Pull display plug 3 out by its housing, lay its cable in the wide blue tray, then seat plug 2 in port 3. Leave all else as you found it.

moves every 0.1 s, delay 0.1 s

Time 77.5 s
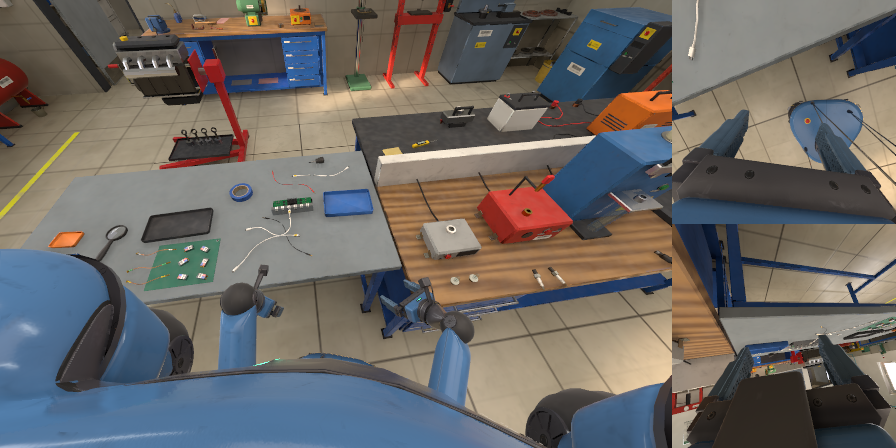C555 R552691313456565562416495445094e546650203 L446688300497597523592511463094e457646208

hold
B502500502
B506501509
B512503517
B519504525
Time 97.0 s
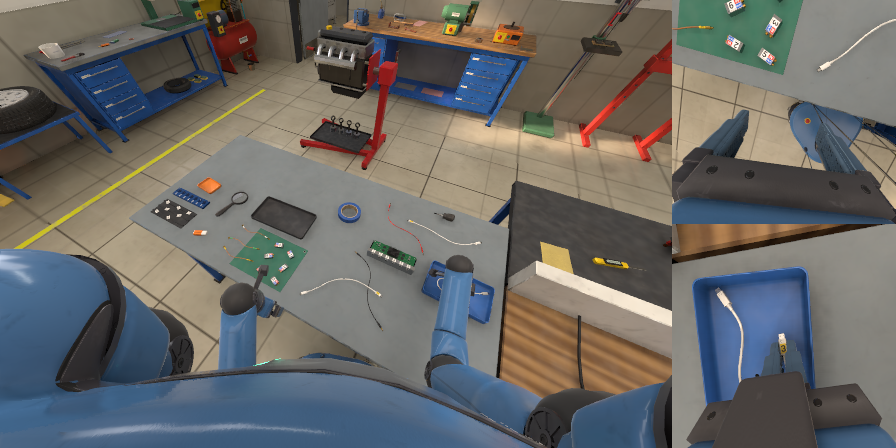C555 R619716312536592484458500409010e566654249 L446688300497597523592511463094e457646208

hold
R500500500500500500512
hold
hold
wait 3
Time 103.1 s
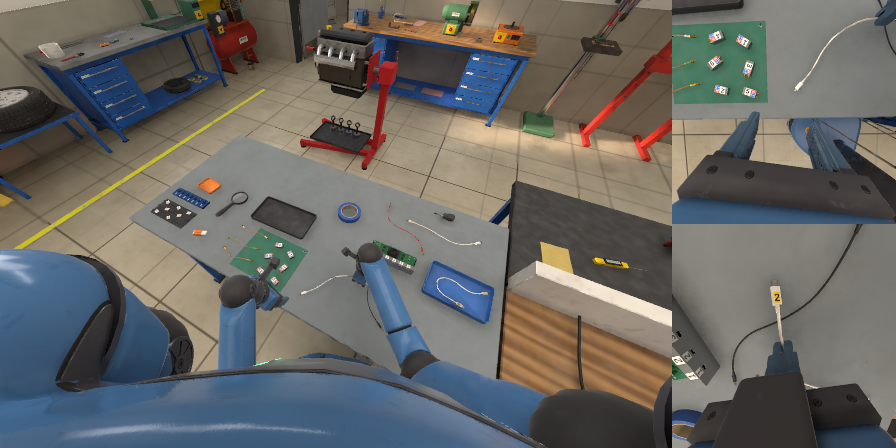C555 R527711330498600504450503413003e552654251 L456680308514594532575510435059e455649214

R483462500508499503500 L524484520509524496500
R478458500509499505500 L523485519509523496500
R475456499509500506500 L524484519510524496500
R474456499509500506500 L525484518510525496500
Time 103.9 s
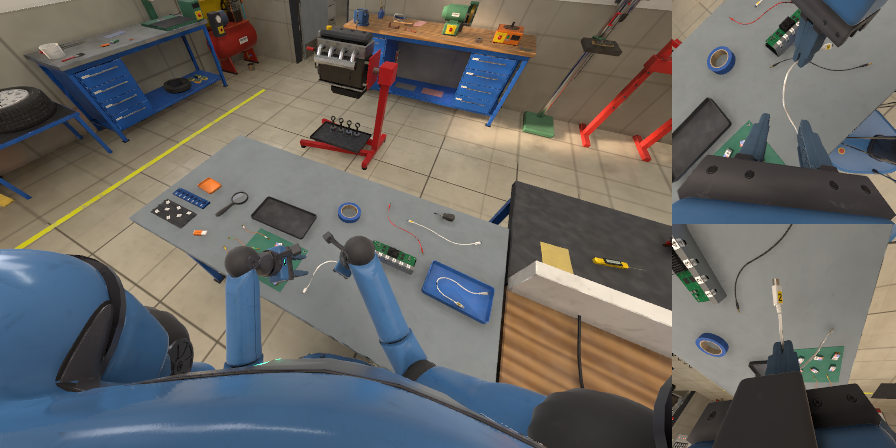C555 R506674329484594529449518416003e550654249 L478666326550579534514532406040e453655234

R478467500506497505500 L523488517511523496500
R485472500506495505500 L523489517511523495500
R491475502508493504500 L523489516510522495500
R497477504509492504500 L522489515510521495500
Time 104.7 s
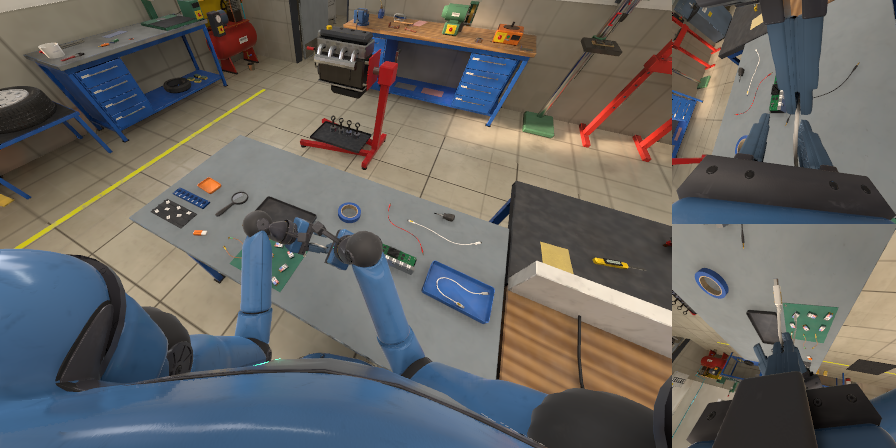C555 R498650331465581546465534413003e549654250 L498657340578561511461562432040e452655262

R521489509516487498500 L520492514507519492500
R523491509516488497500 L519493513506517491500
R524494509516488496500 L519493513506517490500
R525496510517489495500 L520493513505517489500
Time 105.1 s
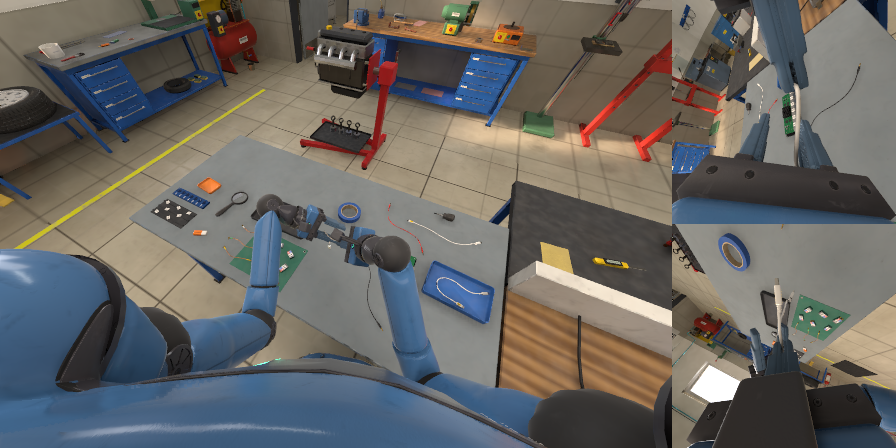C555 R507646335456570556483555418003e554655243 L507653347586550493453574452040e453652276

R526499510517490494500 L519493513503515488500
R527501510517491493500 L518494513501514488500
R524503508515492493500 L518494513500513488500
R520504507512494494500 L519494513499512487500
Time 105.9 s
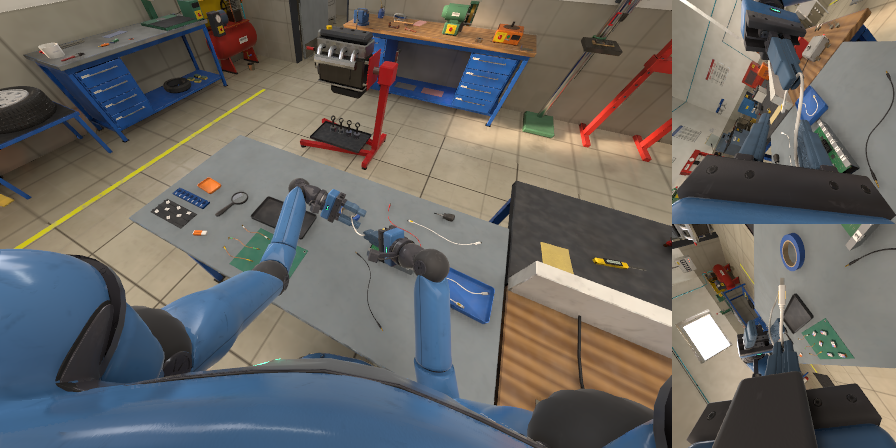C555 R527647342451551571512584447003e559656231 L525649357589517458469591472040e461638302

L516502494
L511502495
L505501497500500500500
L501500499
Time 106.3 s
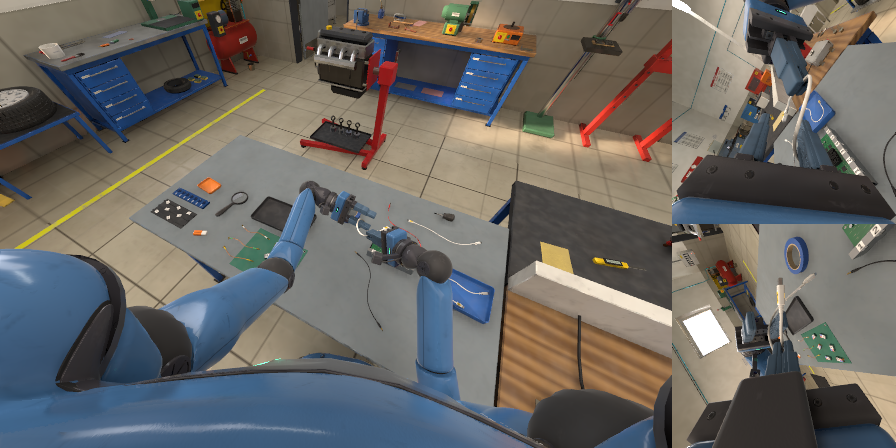C555 R529647343450550571514585450003e558656231 L533649355589514456471592472040e463638303

R500499501501500500500
hold
hold
R500500499
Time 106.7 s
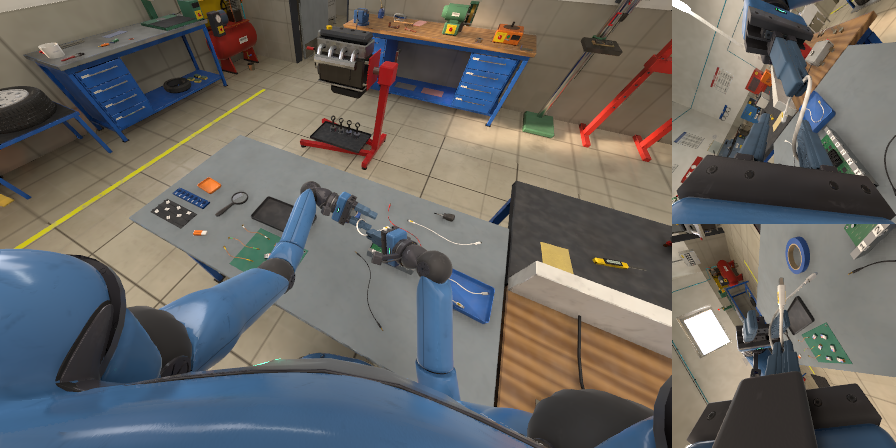C555 R529647343450549571514586451003e559656230 L533650355589514456471592472040e464638302

hold
hold
hold
hold
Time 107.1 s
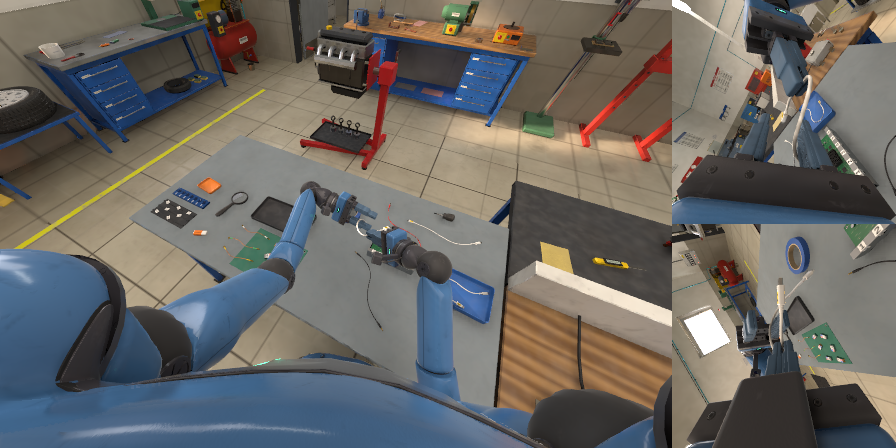C555 R529647343451549572514586451003e558656230 L533650355589514456471592472040e464638303

hold
hold
hold
L498500501
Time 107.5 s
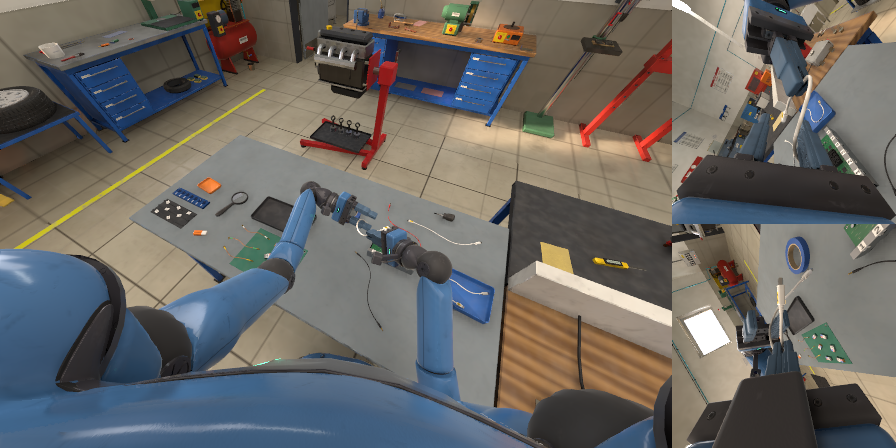C555 R529647343450549571514586451003e558656230 L533650355589514456471592472040e464638302

L495501502501500502500
L490503505502500504500
L486505507503500505500
L483506508503500505500
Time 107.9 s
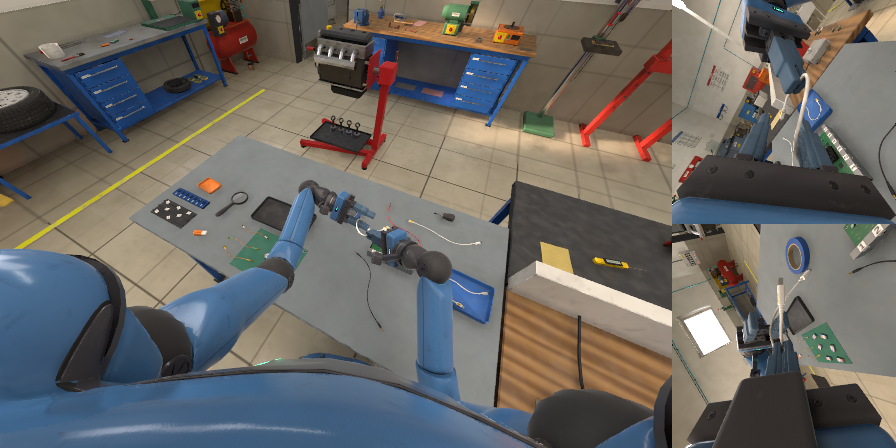C555 R529647343450549571514586451003e558656230 L531650356588518456469591473040e463637303

L482506509503500506500
L480506510504500507500
L480507510504500507500
L482506509503500507500
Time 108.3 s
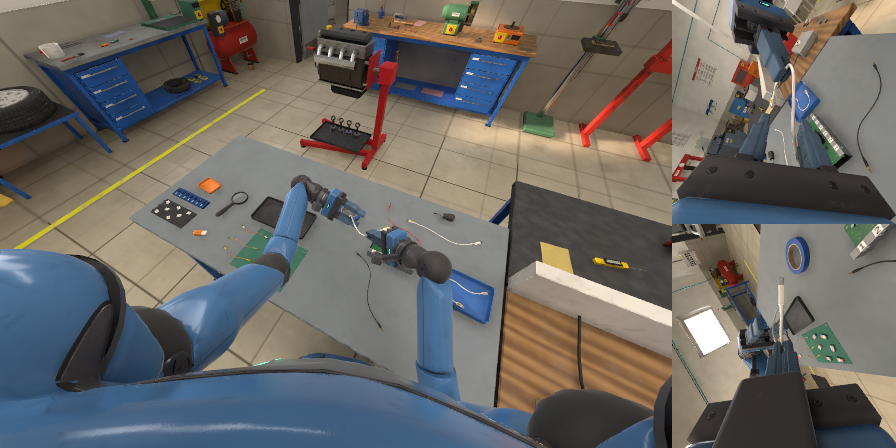C555 R529647343451549572514586451003e559656230 L522653360586528458460589478040e460636306

L485505508503500506500
L489504505502500504500
L493502503501500502500
hold
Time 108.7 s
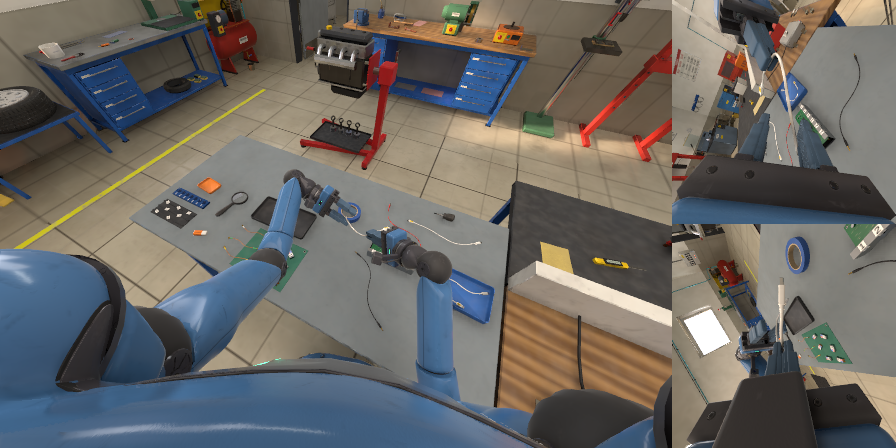C555 R529647343451549571514586451003e559656230 L515656363583537459453586482040e458634308

hold
L500500500
hold
hold
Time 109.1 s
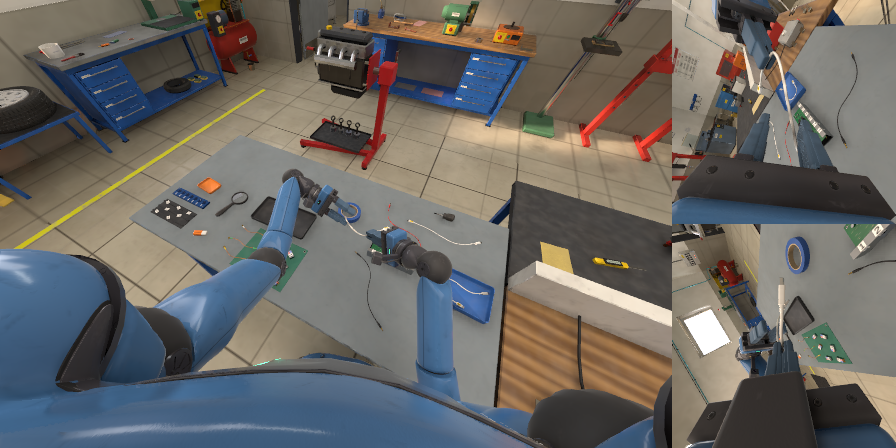C555 R529647343451549571514586451003e558656230 L515656364583537459452586482040e458634308

hold
L499501497497499502500
L499504494494498503500
L497508491490495505500
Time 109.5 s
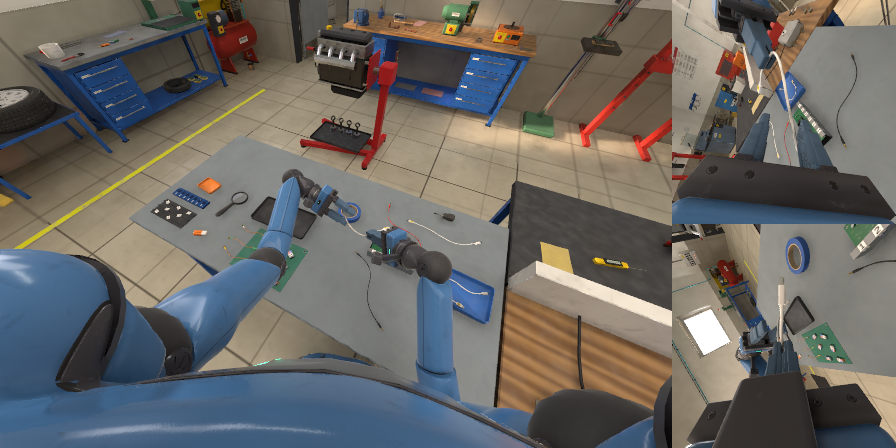C555 R529647343451549571514586451003e558656230 L515656363583538459452585480040e458634308

L496511487485493508500
L494514483480491510500
L494515481478490511500
L494514482480491510500
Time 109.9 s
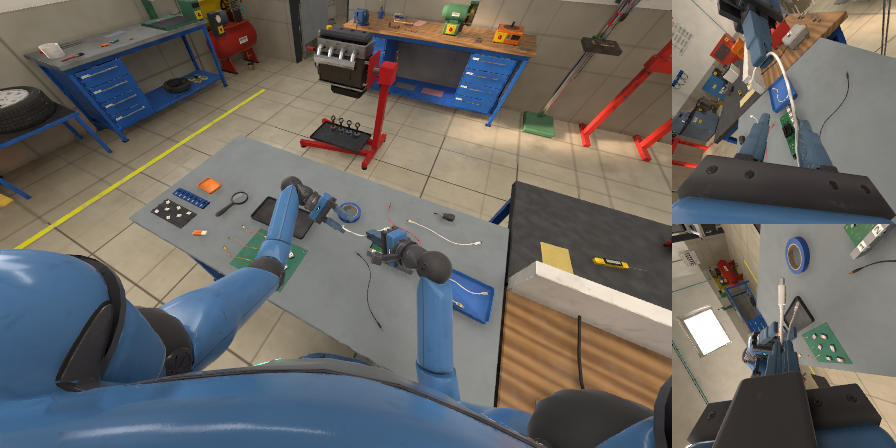C555 R529647343450549571514586451003e558656230 L513661358583538459446572457040e457639302

L495512485483493508500
L497509490488495506500
L498505494492497504500
L499502497496498502500
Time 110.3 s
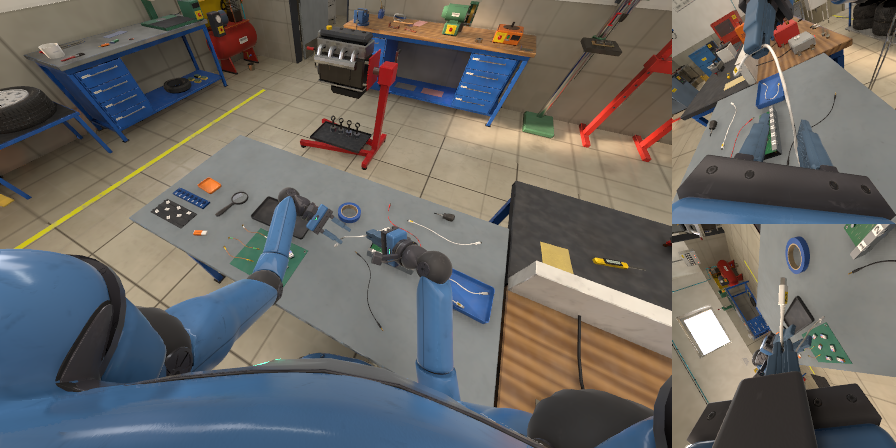C555 R529647343450549571514586451003e559656231 L511666352583538459444551434040e456643296

hold
L500500500
hold
hold
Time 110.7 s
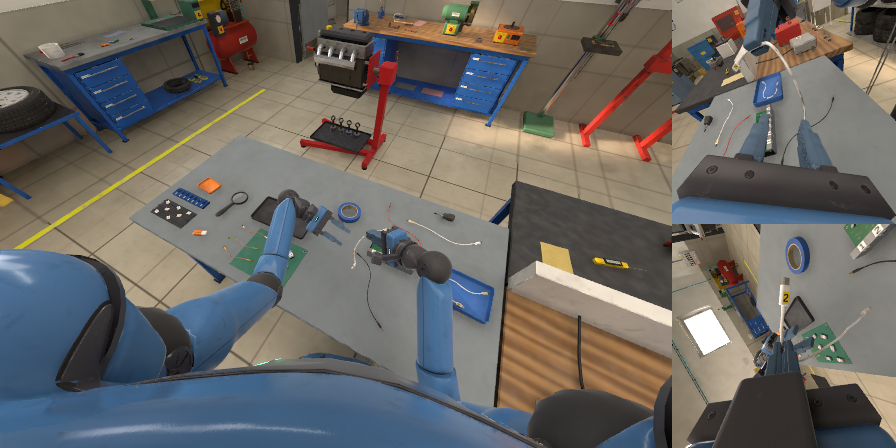C555 R529647343450549571514586451003e558656230 L511667351583538459445547431040e456643295

hold
hold
hold
hold
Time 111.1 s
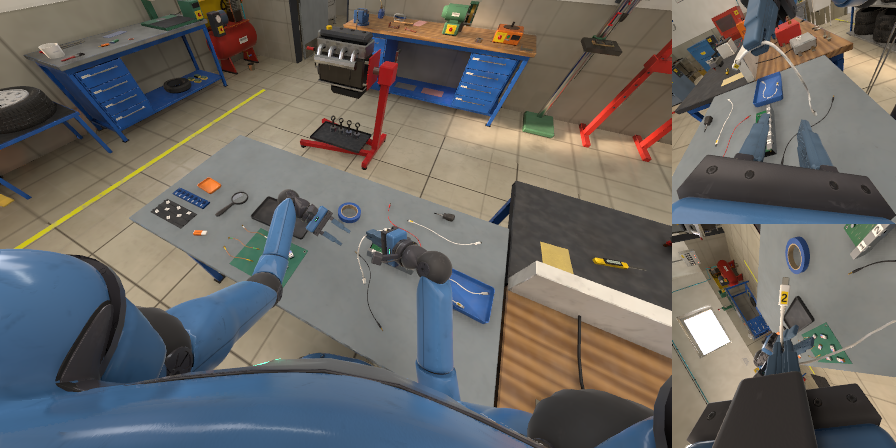C555 R529647343450549571514586451003e558656230 L511667351583538459445547431040e456643295

hold
hold
hold
hold
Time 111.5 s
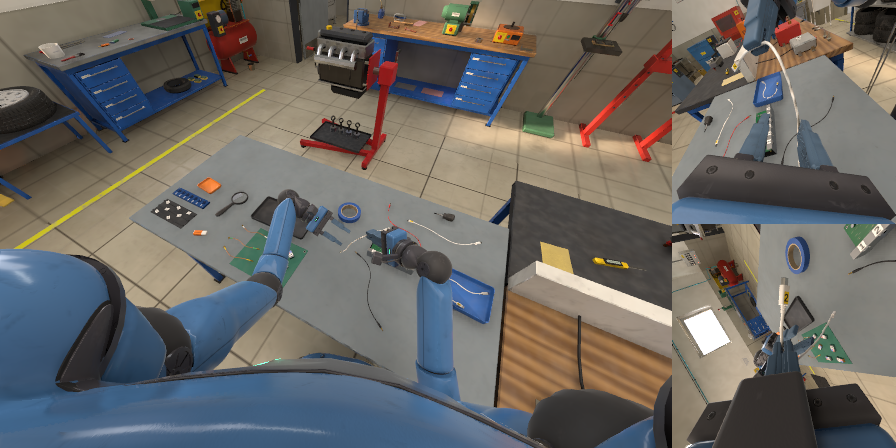C555 R529647343450549571514586451003e558656230 L511667351583538459445547432040e456643295

hold
hold
hold
hold
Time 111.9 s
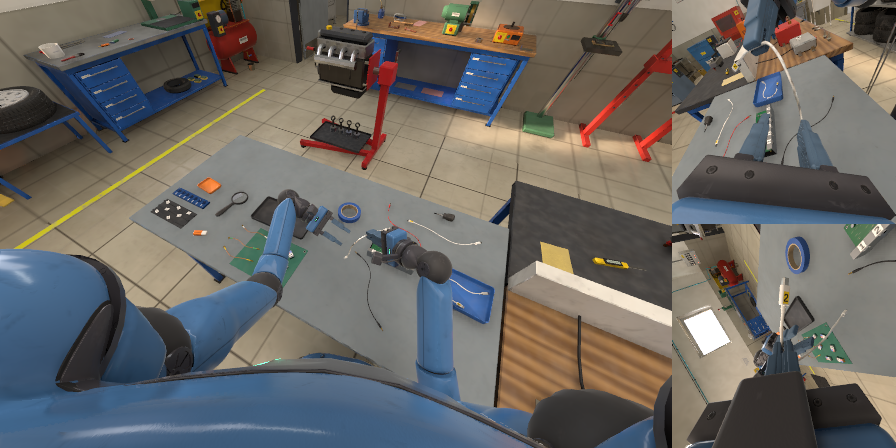C555 R529647343450549571514586451003e558656230 L511667351583538459445547432040e456643295

hold
hold
hold
hold
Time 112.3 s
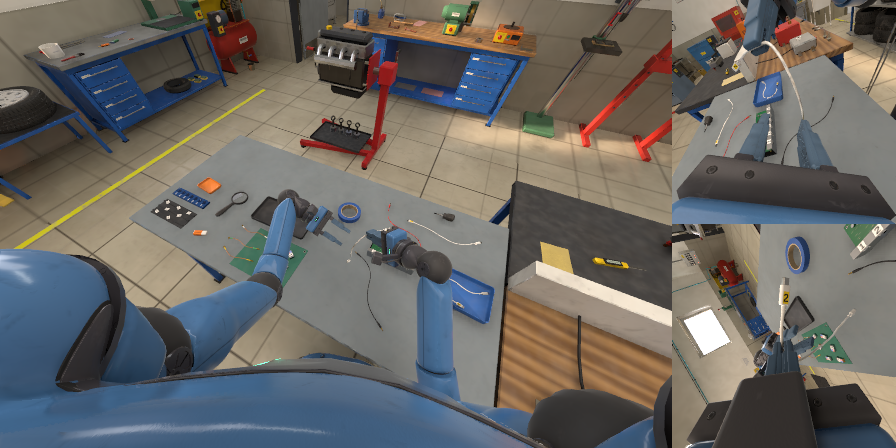C555 R529647343450549571514586451003e558656230 L511667351583538459445547432040e456643295

hold
hold
hold
hold
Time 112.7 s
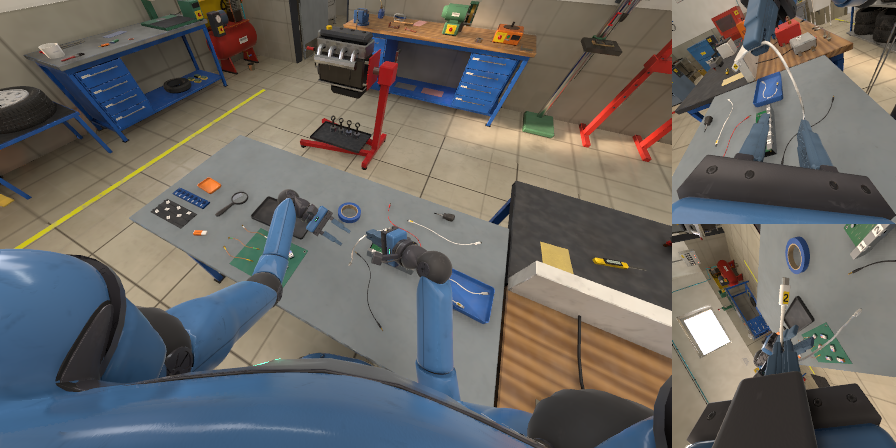C555 R529647343450549571514586451003e558656230 L511667351583538459445547432040e456643295

hold
hold
hold
hold
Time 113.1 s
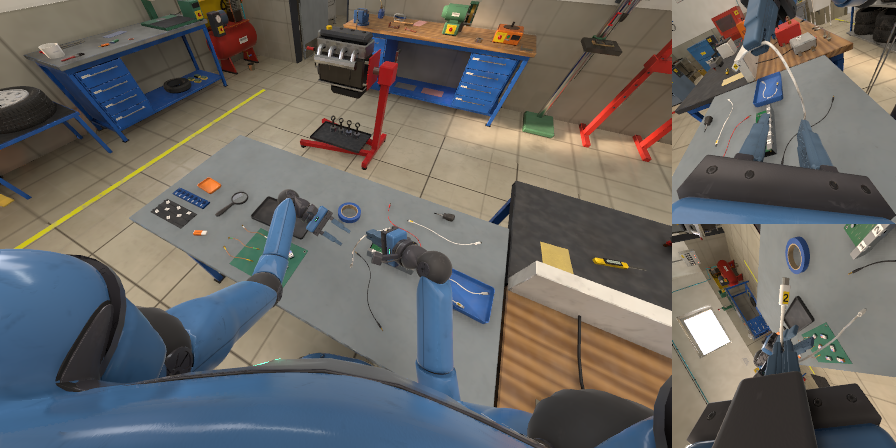C555 R529647343450549571514586451003e558656230 L511667351583538459445547432040e456643295

hold
hold
hold
hold
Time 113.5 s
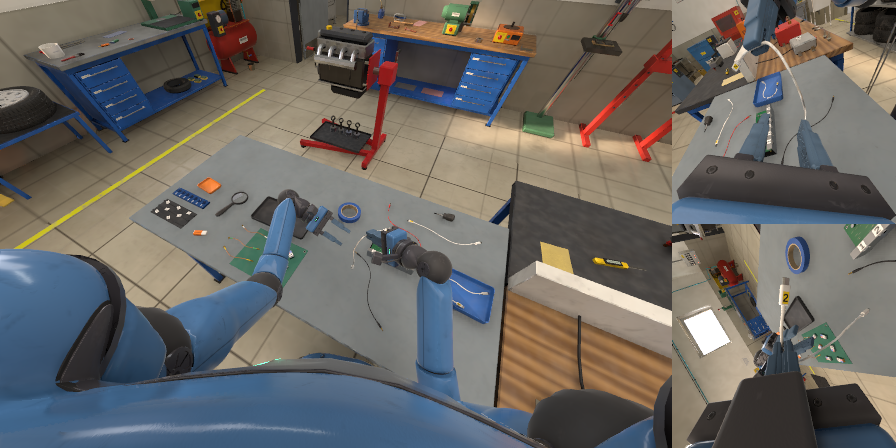C555 R529647343450549571514586451003e558656230 L511667351583538459445547432040e456643295

hold
hold
hold
hold
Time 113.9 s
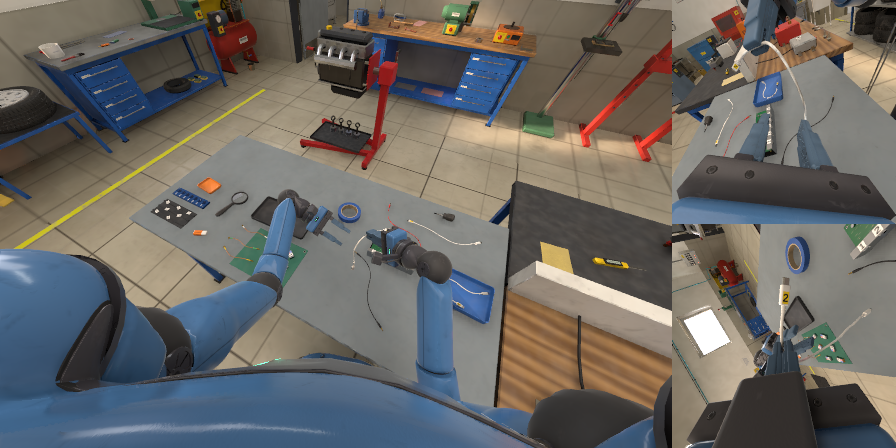C555 R529647343450549571514586451003e558656230 L511667351583538459445547432040e456643295

hold
hold
hold
L502498500501501498500
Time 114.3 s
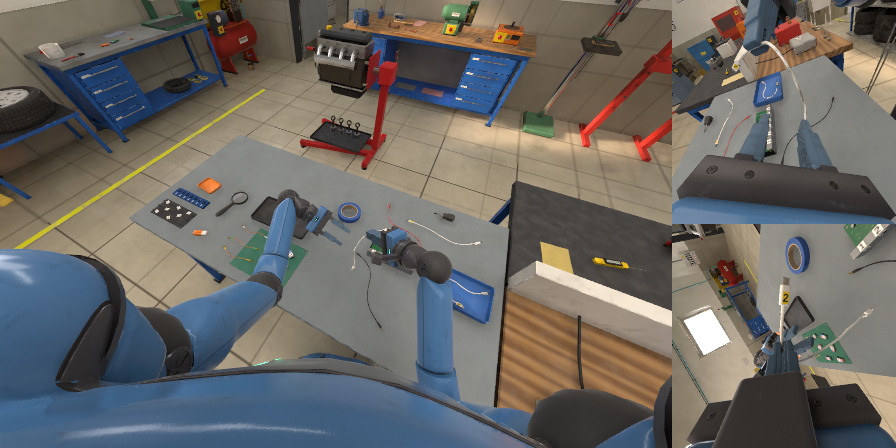C555 R529647343450549571514586451003e558656230 L511667351583538459445547432040e456643295

L505495501503501497500
L508491502506502494500
L512487503508503491500
L517483505510504488500
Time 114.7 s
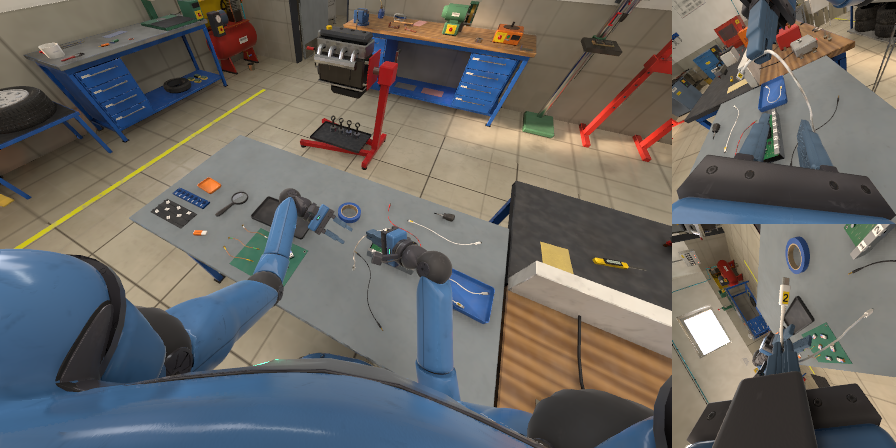C555 R529647343451549571514586451003e559656230 L514663352585533459447558438040e457643296

L520481505512505486500
L524480504514506485500
L526479503514506485500
L524482502512505487500
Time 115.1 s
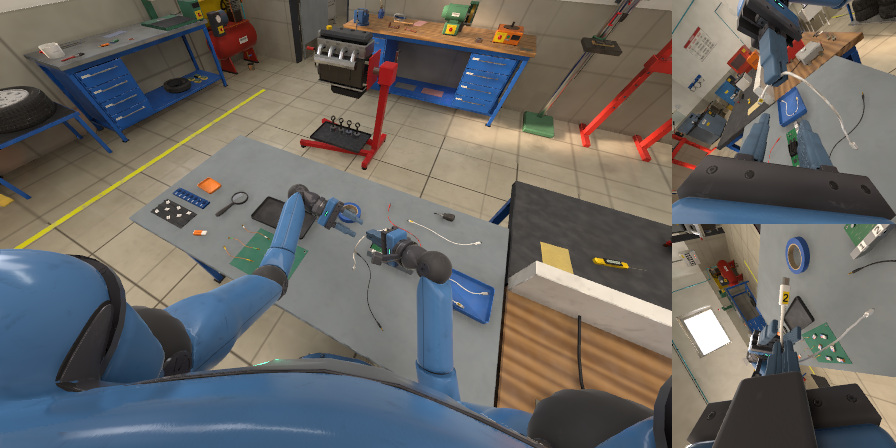C555 R529647343451549571514586451003e559656230 L523656354587524457456577454040e459641299

L521486500509503489500
L516491498506502492500
L512495498504502495500
L508497498
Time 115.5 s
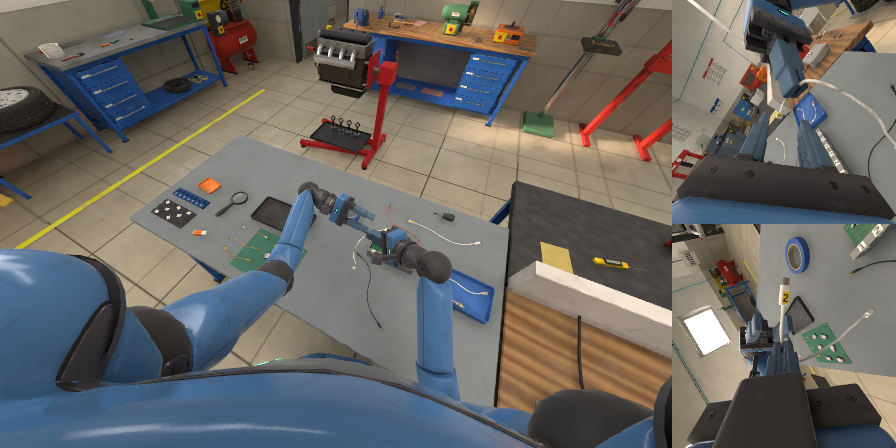C555 R529647343450549571514586451003e558656230 L532650354588516455467588467040e463638302

L505499498
L503501499
hold
hold
